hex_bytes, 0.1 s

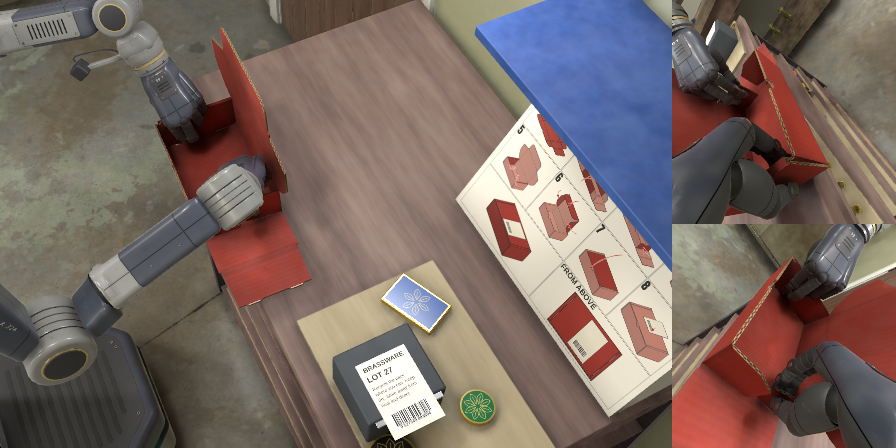R -131 1077 725, 30 95 10, -35 1 94, 0, tips 18 43 122, 24 55 124, 8 54 123, -10 43 56, -22 42 51. L -258 1089 889, 19 97 18, -49 -6 87, 3, tips 14 -33 124, 23 -51 125, 7 -51 123, -10 -44 56, -22 -40 52. Base. Camera 1878, 0 84 54, 100 0 0

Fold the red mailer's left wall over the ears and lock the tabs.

81D7EB7E47AC8487E7FEF7FB76284F80F83A81A818857836800800800800800800800800800800800800FFF8008008008008008008008008008008008007FA7F27F8800800800
